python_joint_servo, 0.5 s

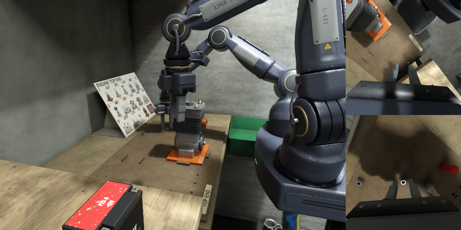R joints -1 57 -11 71 -14 52 -127, 590 -248 838, 0 0 -100, -76 -64 0, 30. L joints -70 33 -79 106 14 65 33, 406 188 1051, 1 0 -100, -70 71 -1, 26. Torso joints 529. Base. Camera 242 742 1242, 29 -91 -31, -95 -30 -1
right.servo_j([-0.010, 0.991, -0.187, 1.236, -0.245, 0.903, -2.212])
right.gripper.move(0.030)
left.servo_j([-1.222, 0.583, -1.370, 1.843, 0.250, 1.133, 0.574])
left.gripper.move(0.026)
torso.move(0.529)
base.move(0.000, 0.000, 0.000)

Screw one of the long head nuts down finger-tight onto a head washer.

right.servo_j([-0.002, 1.010, -0.185, 1.233, -0.246, 0.887, -2.211])
right.gripper.move(0.000)
